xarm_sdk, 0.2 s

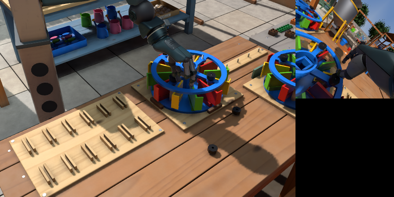R 308 -504 118, 11 -23 -97, 40 -88 26, 21, tips 20 25 123, 15 77 125, 6 43 74. Base. Camera -54 -1188 680, 26 72 -64, 94 -34 0
arm.set_servo_cartesian([308.3, -504.1, 117.5, 164.9, -0.5, 24.3])
arm.set_gripper_position(184)
arm.move_thumb(19.8, 24.6, 123.4)
arm.move_index(15.4, 77.4, 125.4)
arm.move_middle(6.1, 43.3, 74.2)
base.move(0.0, 0.0, 0.0)

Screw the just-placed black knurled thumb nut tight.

arm.set_servo_cartesian([295.0, -496.2, 116.4, 165.3, -0.1, 23.8])
arm.set_gripper_position(232)
arm.move_thumb(10.8, 18.6, 123.4)
arm.move_middle(6.1, 43.3, 74.3)
base.move(-0.1, 0.0, 0.0)
